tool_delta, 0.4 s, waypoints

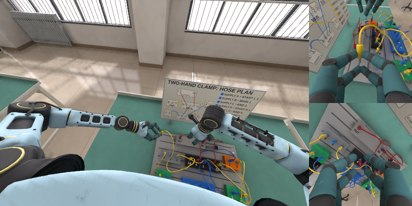R 222 560 175, 2 100 -5, 86 0 50, 14, tips 19 -15 131, 19 15 131, -19 15 131, -19 -15 131. L 21 591 212, 85 53 -5, -5 0 -100, 5, tips 19 9 130, 19 -12 131, -19 -4 130, -19 6 130. Base. Camera 780, 0 81 59, 100 0 0

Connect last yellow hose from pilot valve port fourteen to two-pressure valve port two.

R518511462503523453501t500500500i500500500m500500500 L550477541498476501495t500485493i499529483m500525484r500475485 B500500500
